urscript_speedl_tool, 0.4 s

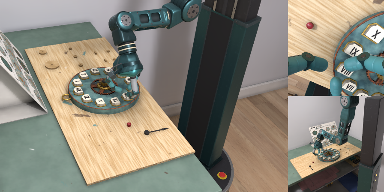R 8 797 1081, 0 100 0, -46 -1 89, 28, tips 0 -23 136, 19 11 137, -19 11 136. Base. Camera 889, 5 60 80, 100 -9 0

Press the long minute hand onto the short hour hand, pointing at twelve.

speedl(in_tool([-0.028, -0.241, 0.088, -0.01, 0.01, -0.87]), a=5)
rq_move(207)
set_thumb([0.000, 0.000, 0.000])
set_index([0.000, 0.000, 0.000])
set_middle([0.000, 0.000, 0.000])
set_base([0.000, 0.000, 0.000])
